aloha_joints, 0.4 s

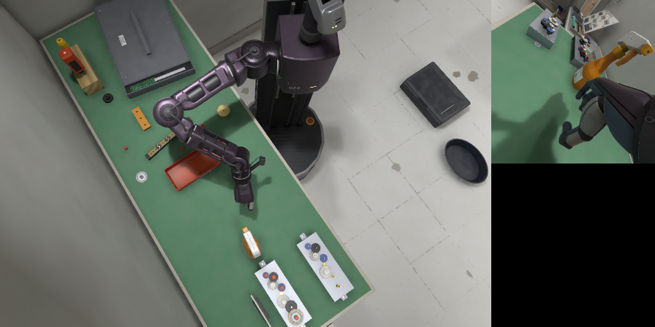R joints 90 65 -115 126 35 -55 74, 453 -209 927, 1 -3 -100, 99 13 0, 31, tips 13 10 91, 13 70 91, 5 36 62, -8 34 55, -18 33 50. Torso joints 703. Base. Camera 665 -222 2234, -25 1 -97, 6 100 0
[1.575, 1.135, -2.015, 2.200, 0.618, -0.968, 1.298, 0.38, 0.013, 0.010, 0.091, 0.013, 0.070, 0.091, 0.005, 0.036, 0.062, -0.008, 0.034, 0.055, -0.018, 0.033, 0.050, 0.703, 0.000, 0.000, 0.000]

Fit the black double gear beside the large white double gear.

[1.555, 1.516, -2.058, 2.315, 0.579, -0.836, 1.057, 0.38, 0.013, 0.010, 0.091, 0.013, 0.069, 0.091, 0.005, 0.037, 0.061, -0.008, 0.034, 0.055, -0.018, 0.033, 0.050, 0.703, 0.000, 0.000, 0.000]
